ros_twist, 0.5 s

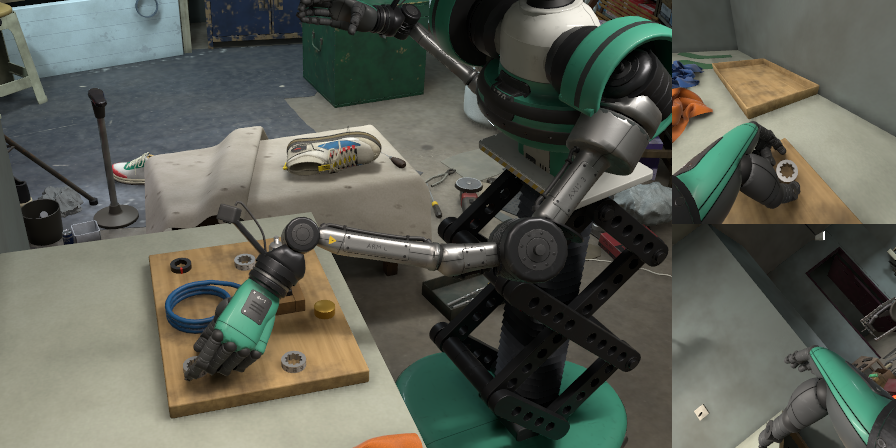R 267 -433 1093, 77 63 0, 59 -72 36, 96, tips 15 -12 123, 21 106 124, 4 106 125, -13 107 122, -28 104 102. L 745 207 847, 56 -30 -77, -47 -88 0, 28, tips 15 -17 125, 15 -77 125, 6 -43 74, -10 -41 66, -21 -40 59. Base. Camera 920 1068 1583, -35 -78 -52, -91 41 0

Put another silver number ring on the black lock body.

right_twist: {linear: {x: 0.000, y: 0.000, z: 0.000}, angular: {x: 0.00, y: 0.00, z: 0.00}}
right_gripper: {position: 0.096}
right_thumb: {thumb_x: 0.000, thumb_y: 0.000, thumb_z: 0.000}
right_index: {index_x: 0.000, index_y: 0.000, index_z: 0.000}
right_middle: {middle_x: 0.000, middle_y: 0.000, middle_z: 0.000}
right_ring: {ring_x: 0.000, ring_y: 0.000, ring_z: 0.000}
right_little: {little_x: 0.000, little_y: 0.000, little_z: 0.000}
left_twist: {linear: {x: -0.001, y: 0.000, z: -0.018}, angular: {x: 0.00, y: 0.00, z: 0.00}}
left_gripper: {position: 0.028}
left_thumb: {thumb_x: 0.000, thumb_y: 0.000, thumb_z: 0.000}
left_index: {index_x: 0.000, index_y: 0.000, index_z: 0.000}
left_middle: {middle_x: 0.000, middle_y: 0.000, middle_z: 0.000}
left_ring: {ring_x: 0.000, ring_y: 0.000, ring_z: 0.000}
left_little: {little_x: 0.000, little_y: 0.000, little_z: 0.000}
cmd_vel: {linear: {x: 0.000, y: 0.000}, angular: {z: 0.000}}
